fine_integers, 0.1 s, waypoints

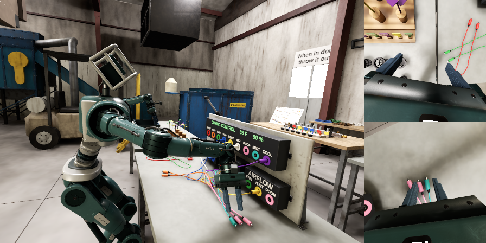R 482 -562 63, -6 -49 -87, -99 13 -1, 38. L 396 386 223, 36 -9 -93, -25 -97 0, 110. Base. Camera 77 -1038 469, 35 92 -16, 94 -35 5
48163,-56170,6326,17893,-20439,4803,3750,39576,38607,22316,30152,-3910,5844,11000,0,0,0

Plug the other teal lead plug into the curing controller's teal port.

48430,-56163,5986,17956,-20405,4874,3750,39656,38612,22394,30152,-3912,5842,11000,-3,8,1
